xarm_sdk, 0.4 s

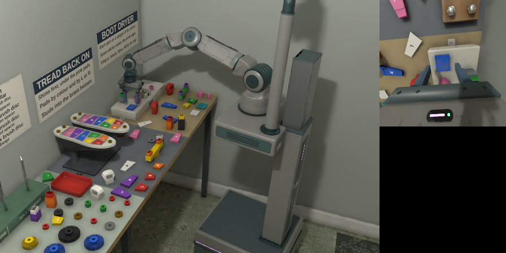R 717 118 94, -1 1 -100, 99 17 0, 61. Base. Camera -549 1709 1174, 42 -74 -52, -86 -51 3
arm.set_servo_cartesian([717.0, 117.9, 94.3, -179.8, -0.6, 99.8])
arm.set_gripper_position(472)
base.move(0.0, 0.0, 0.0)

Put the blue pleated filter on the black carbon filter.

arm.set_servo_cartesian([716.6, 117.3, 81.9, -179.8, -0.6, 99.8])
arm.set_gripper_position(402)
